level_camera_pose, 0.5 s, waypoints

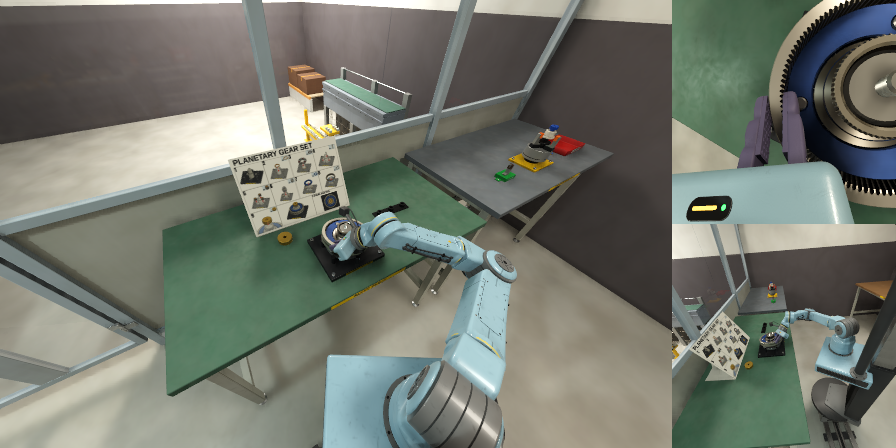R 0 568 460, -70 65 29, 50 16 85, 12. Base. Head 2 46. Camera 672, 0 72 70, 100 0 0
R500642365430565529550516585012 B500500500 E500500

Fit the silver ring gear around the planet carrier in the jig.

R500643365430566529550515585027
